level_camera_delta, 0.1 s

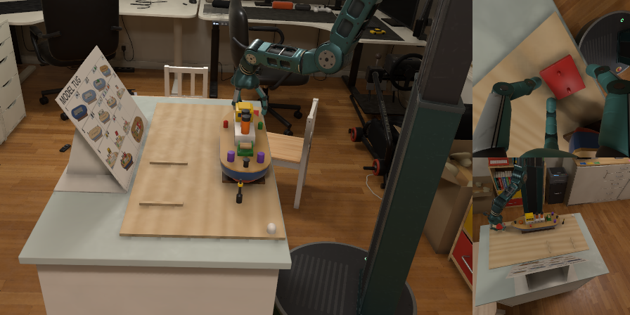R 67 684 1502, 2 100 -1, 43 -1 -90, 68, tips 0 -28 152, 61 36 153, -24 14 152. Base. Camera 716, 3 51 86, 100 -6 0

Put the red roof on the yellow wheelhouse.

R500507500500500500501i500500500m500500500 B500500500
